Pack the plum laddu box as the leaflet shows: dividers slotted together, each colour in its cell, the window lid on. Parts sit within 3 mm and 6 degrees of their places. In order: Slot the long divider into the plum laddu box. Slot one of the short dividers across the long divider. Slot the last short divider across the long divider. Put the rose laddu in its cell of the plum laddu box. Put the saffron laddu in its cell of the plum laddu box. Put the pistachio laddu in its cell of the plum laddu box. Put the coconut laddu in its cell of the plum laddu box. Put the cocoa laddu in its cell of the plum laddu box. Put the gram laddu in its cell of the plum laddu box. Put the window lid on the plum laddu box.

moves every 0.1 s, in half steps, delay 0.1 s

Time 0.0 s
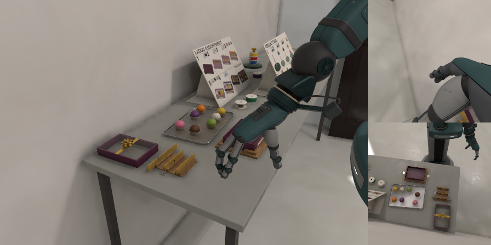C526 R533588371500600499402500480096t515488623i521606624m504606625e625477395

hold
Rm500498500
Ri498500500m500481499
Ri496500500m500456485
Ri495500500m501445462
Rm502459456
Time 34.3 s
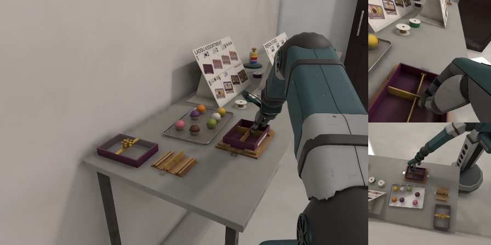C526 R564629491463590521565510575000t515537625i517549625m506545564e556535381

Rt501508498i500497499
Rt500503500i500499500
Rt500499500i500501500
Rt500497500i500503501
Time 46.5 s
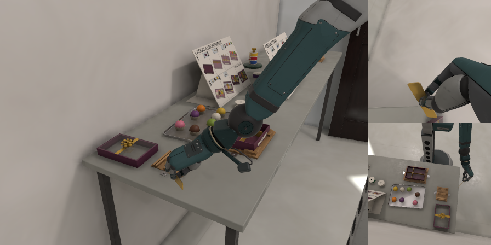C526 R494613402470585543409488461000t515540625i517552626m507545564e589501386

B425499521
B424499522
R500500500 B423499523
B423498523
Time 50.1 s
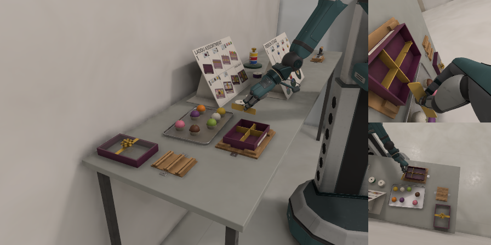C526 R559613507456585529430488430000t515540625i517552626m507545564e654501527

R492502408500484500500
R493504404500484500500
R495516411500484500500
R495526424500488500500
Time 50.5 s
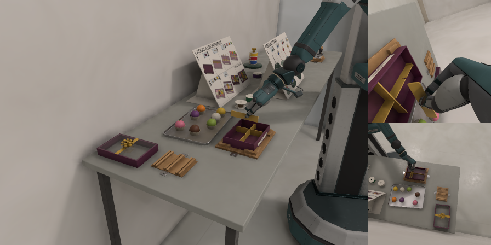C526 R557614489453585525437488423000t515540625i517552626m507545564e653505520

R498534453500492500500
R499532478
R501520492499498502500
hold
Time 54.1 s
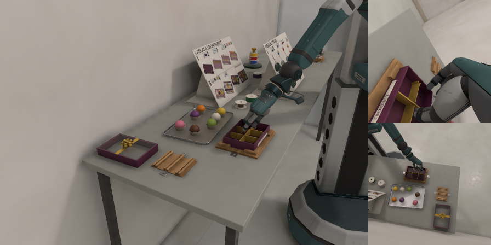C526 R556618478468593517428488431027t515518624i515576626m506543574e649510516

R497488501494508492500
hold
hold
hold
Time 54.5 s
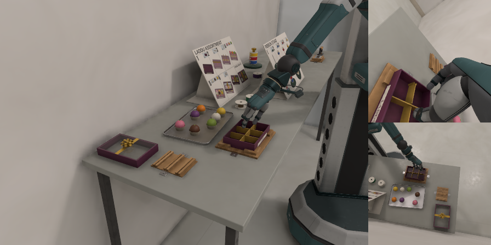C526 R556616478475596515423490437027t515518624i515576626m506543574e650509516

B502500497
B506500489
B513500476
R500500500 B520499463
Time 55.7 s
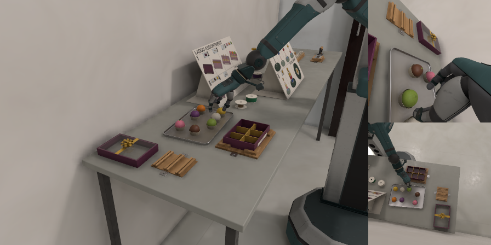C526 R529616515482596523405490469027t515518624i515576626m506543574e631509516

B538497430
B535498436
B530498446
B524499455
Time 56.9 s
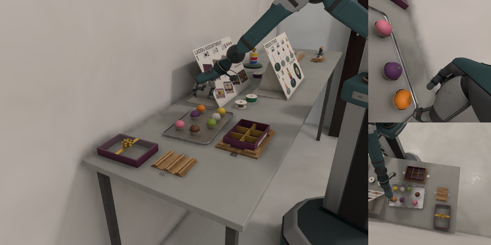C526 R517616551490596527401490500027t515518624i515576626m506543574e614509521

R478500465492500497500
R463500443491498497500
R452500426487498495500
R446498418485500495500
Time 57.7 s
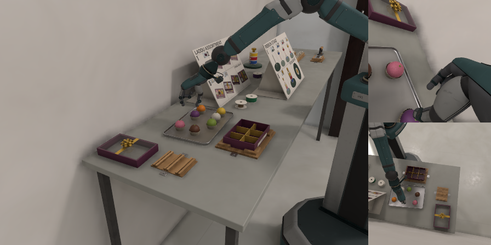C526 R502616527496599512400496500027t515518624i515576626m506543574e606517512

R456522427489502494500
R470530451492502497500
R485532476
R496520492
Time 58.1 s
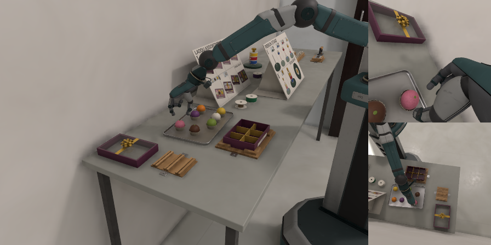C526 R493620512501600504400501502027t515518624i515576626m506543574e600528507

hold
R501500498
hold
R500502500
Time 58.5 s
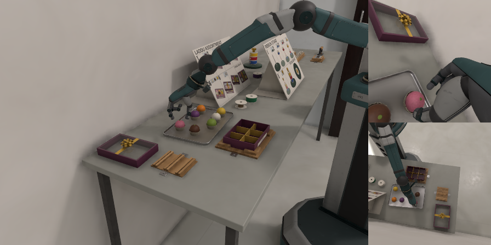C526 R492622511500600504400500502027t515518624i515576626m506543574e599529506

R501514498
R501526498
R501532498
R500530500t500506500i500494500
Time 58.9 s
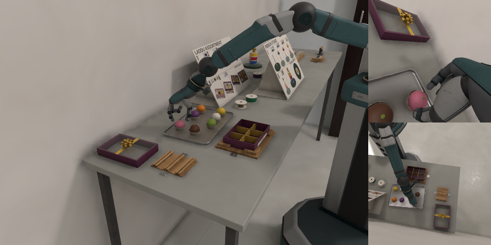C526 R492625511500600504400500502027t515518624i515576626m506543574e599531506

R500520500
R502510501i500494500
Rt500501500i500497500
Rt500504499i501494498m500500499
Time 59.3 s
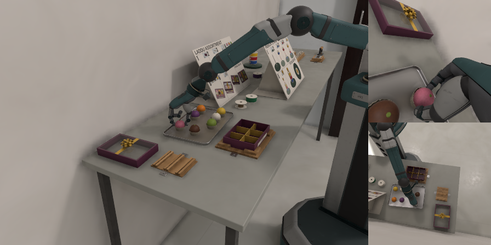C526 R492629511500600504400500502021t515521624i515572626m506543574e598533506

Rt500508498i501490497m500500497
Rt501511498i502489497
R500498500i501490498m500500497
R500484500m500500497
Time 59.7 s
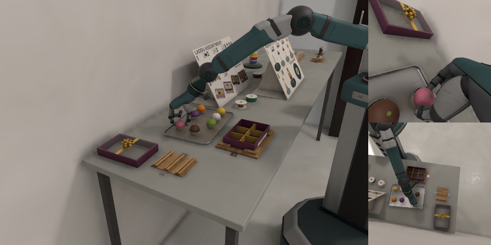C526 R492630511500600504400500502020t515522624i515570625m506543572e598533506

R501464498m500500497
R506440496m500500497
R514424490500498500500
R541432474500496500500m500500497
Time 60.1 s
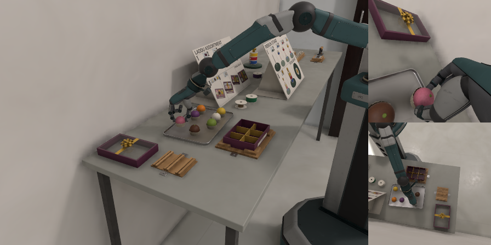C526 R493623511500600504400500502020t515522624i515571625m506543568e600529506

R569450454500494500500
R588472442501492498500m500500497
R595490440501490498500
R598500439501488498500
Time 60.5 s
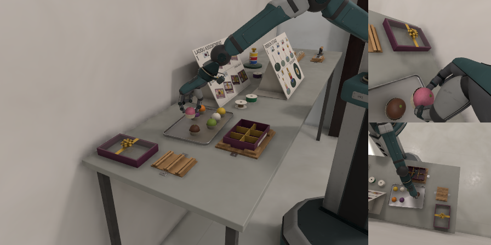C526 R505612502499600504400499498020t515522624i515571625m506543565e609512503

R596502436501488498500m500501499
R597500434499488497500
R597502434499488497500
R591512439499488497500
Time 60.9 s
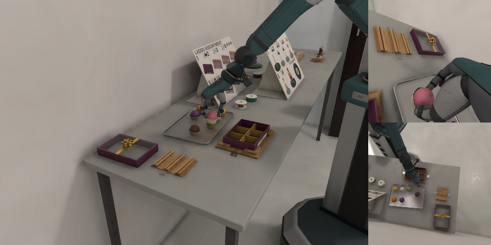C526 R523612491499600504400499490020t515522624i515571625m506544564e619500498

R581524446501488498500
R554534462501492498500
R527538478500496500500
R510526491
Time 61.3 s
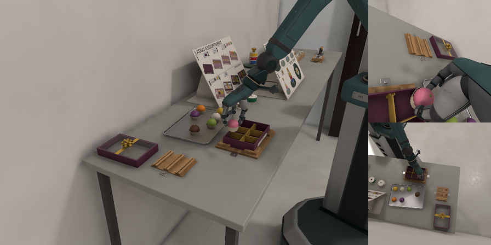C526 R542616479499600504402500481020t515522624i515571625m506544563e625495494

hold
hold
R500500500501500498500
hold
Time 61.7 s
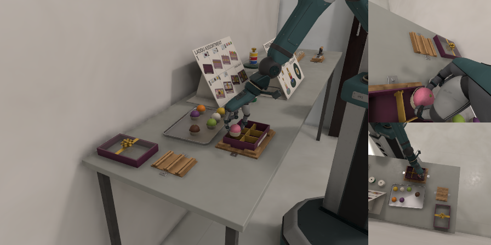C526 R543619478499600504402500481020t515522624i515571625m506544563e624497493

R500500500
R500500500
R498508499
R498520499
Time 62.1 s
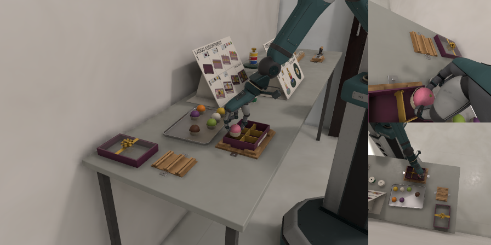C526 R543619478500600504402501481020t515522624i515571625m506544563e624497493

R498524499
R500524500
R500522500
R500522500t501508499i501493499
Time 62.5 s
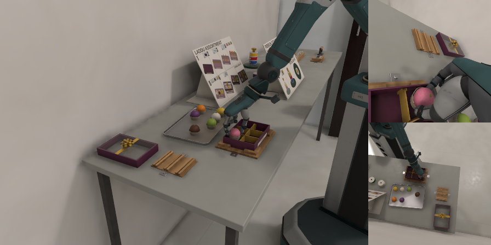C526 R543623478500600504402501481020t515522624i515571625m506544563e621499493

R500516500t500503500i500497500
R500508500t500499500i500501500
Rt500497500i500502500
R500500500
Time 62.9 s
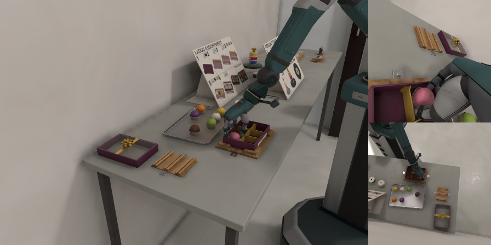C526 R542627478500600504402501481022t515521625i515572625m506544563e619501492

Rt500499500
hold
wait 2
R500498500i500501500
R500484500i500502500
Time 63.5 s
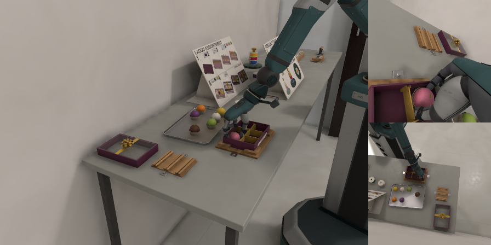C526 R542627478500600504402501481024t515520624i515573625m506544563e619501492

R499470502t501497500i500503500
R496454511499502502500m500499503
R490448528500506500500t500498500m500499505
R477458560500512500500m500499507
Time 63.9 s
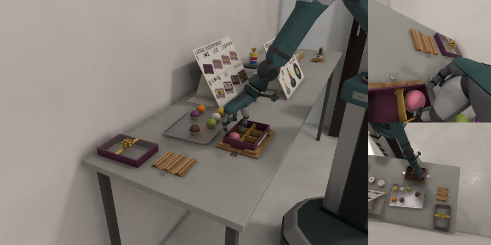C526 R542622479499600504402500481027t516518624i515575625m506544564e622498493

R466474590502516501500m500500506
R460490607503518499500i500501500m500500505
R457496610504518499500m500500504
R458500613504518501500
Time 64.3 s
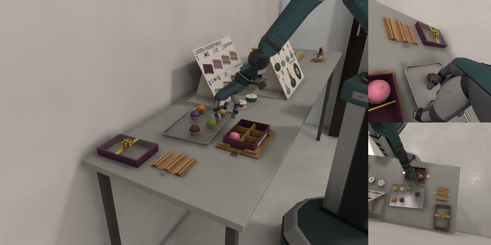C526 R535615498500600505400501493027t515517624i515576625m506543572e623497500

R460500613504516501500
R460500615504516501500
R460500613504516501500
R458500613504516501500
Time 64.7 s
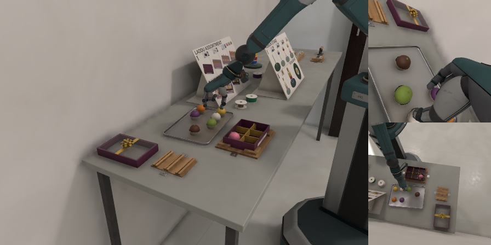C526 R526615521501600507400500505028t515517624i515576625m506543574e619501509

R458502613503514499500
R462510609503512499500
R466518598504512501500
R479530567
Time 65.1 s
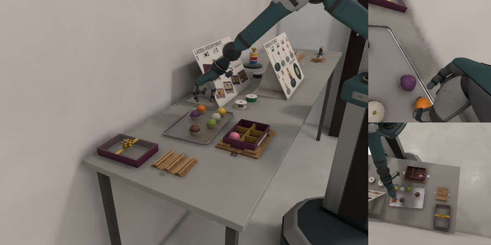C526 R518617543502600509401501515028t515517624i515576625m506543574e614509518

R490534535
R497524514
hold
R502500501500500500500
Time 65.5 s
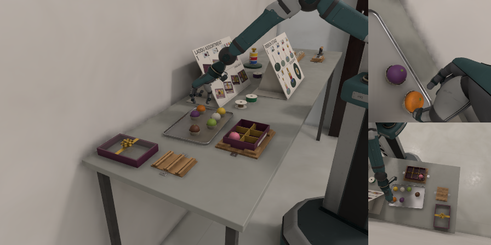C526 R515622550502599510402500518028t515517624i515576625m506543574e610515522

hold
hold
R500516500
R501530498
R501536498
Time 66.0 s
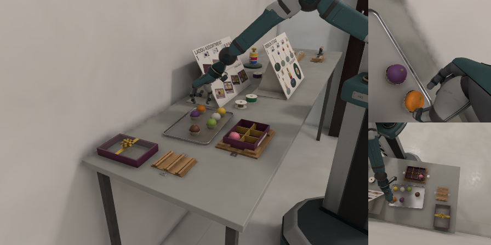C526 R516623550502599510402500518028t515517624i515576625m506543574e610516523

R501530498t500505500i500495500
R500520500
Rt500505500i500495500
R500502500t500501500i500495500
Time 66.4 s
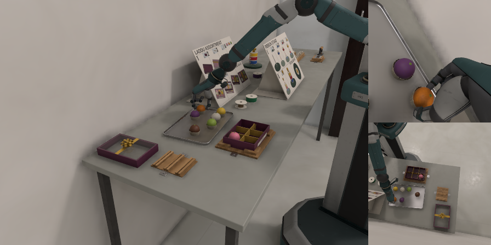C526 R516630550502600510402500518023t515520624i515573625m506543574e608519523

Rt500503499i500497499
Rt500507499i501494499m500500498
Rm500500497
R500498500t501507499i501494499m500500497
R500484500t501508499i501492499m500500497
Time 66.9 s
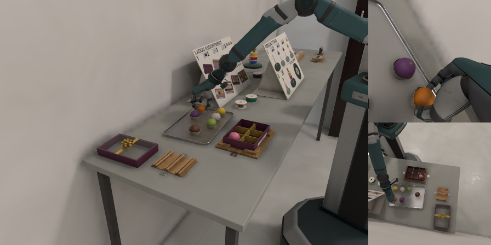C526 R516630550502600510402500518021t515522624i515572625m506543572e607520523

R500466500t501509498i501491498m500500497
R502442494t501510498i501490498m500500497
R507428486
R522432461500496500500t501511498i501490498m500500497
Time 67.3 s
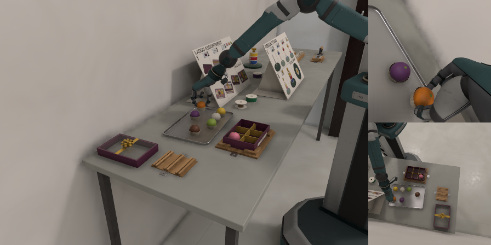C526 R516623550502600510402500518020t515522624i515571625m506543569e610516522

R540448434500490500500
R550470412500488500500m500500497
R555490405501486498500
R554500400499484497500
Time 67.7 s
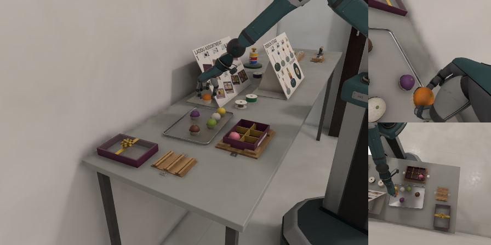C526 R523612538500600510401499512020t515522624i515571625m506543566e618504516

R554500400499484497500m500501498
R555500398500484500500
R556500401500482500500
R556500401501482498500
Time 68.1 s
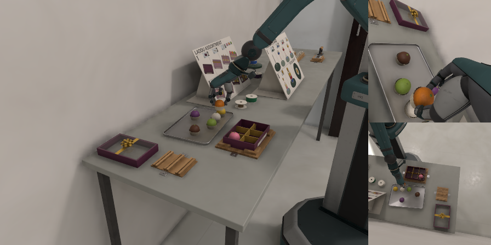C526 R535612517500600510400500500020t515522624i515571625m506544563e624496508

R554502400499480497500
R551512403498480499500
R545524414498482499500
R531536441498488499500
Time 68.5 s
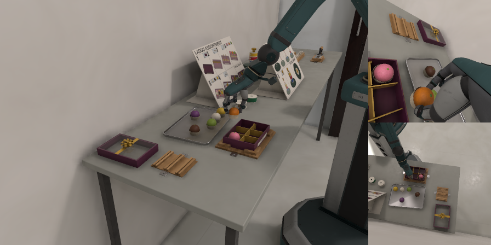C526 R546613498498599510401500486020t515522624i515571625m506544563e630491501

R515538469
R502524488
R499510496
hold
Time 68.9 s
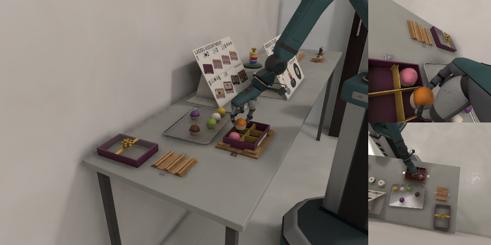C526 R550619490498600509402500481020t515522624i515571625m506544563e627493497

hold
R500508500
R500518500
R498524499
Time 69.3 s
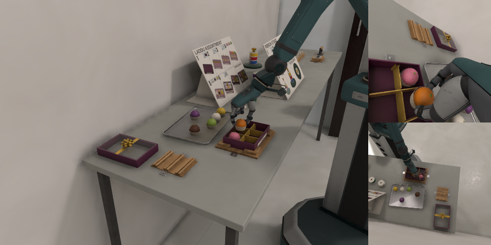C526 R550620490498600509402500481020t515522624i515571625m506544563e627494497

R500524500
R500522500
R499520502t501508499i501492499m500501500
R499514502t500503500i500497500m500501500
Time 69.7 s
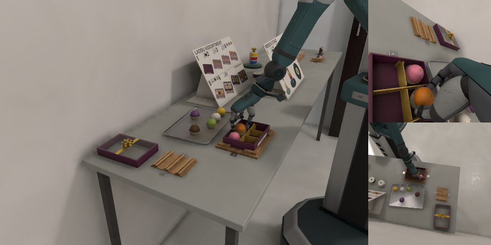C526 R550625490498600509402500481020t515522624i515571625m506544563e623497497

R500508500t500499500i500501500m500499500
Rt500498500i500502500m500499500
hold
hold
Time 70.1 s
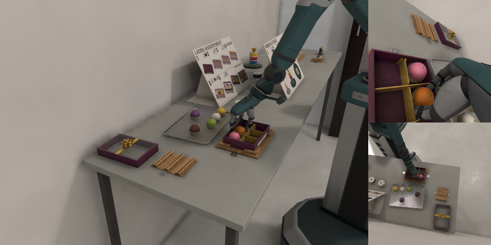C526 R550627490498600509402500481023t515521625i515573625m506544563e622498497

Rt500499500
R500498500
R500486500
R499472502t500497500i500502500
R496458505m500500502
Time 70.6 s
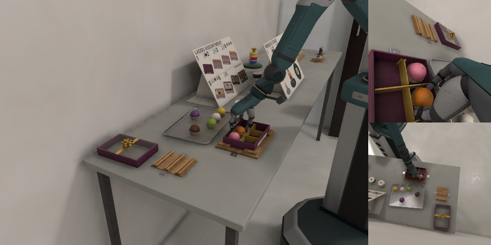C526 R550626490498600509402500481024t515520624i515573625m506544563e622497497

R487452512502500501500i500502500m500499505
R463458534504502501500m500500506
R441470554504506499500m500500506
R424484567504506499500m500500506
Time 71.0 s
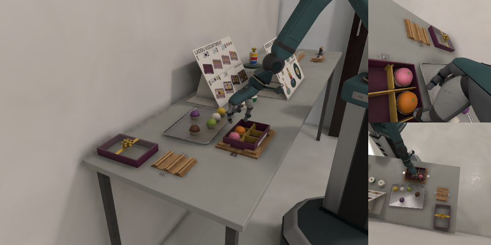C526 R548618492498599510402500481027t515518624i515575625m506543566e627494499

R422498570506506500500m500500505
R428512568506504502500
R436522562506504502500
R458530542
